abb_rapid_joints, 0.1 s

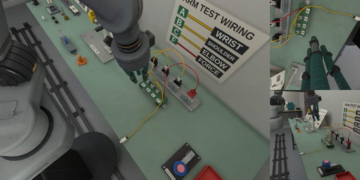R joints -58 97 14 115 0 47 -26, 448 -63 271, 22 -1 -97, -55 -83 -12, 28. Torso joints 813. Base. Camera 231 -270 706, 33 36 -87, 75 -67 1
MoveAbsJ [-57.8,96.8,14.2,115.3,-0.4,47.3,-25.6], vmax, fine, tool0;
g_MoveTo 28.2;
Set_torso [813.3];
Set_base [0.0,0.0,0.0];

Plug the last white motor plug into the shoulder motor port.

MoveAbsJ [-51.5,90.0,19.7,110.2,-15.0,58.5,-19.8], vmax, fine, tool0;
Set_base [0.0,0.1,0.0];
